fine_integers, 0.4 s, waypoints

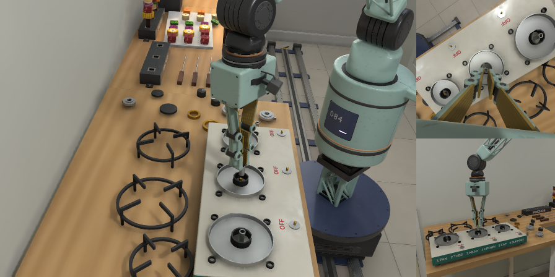R 819 151 125, -1 10 -100, 99 13 0, 11. Base. Camera 1406 683 743, -54 -60 -59, -77 63 7
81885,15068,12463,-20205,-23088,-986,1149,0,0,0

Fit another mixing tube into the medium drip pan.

81926,15023,12251,-20226,-22963,-1031,697,9,14,0
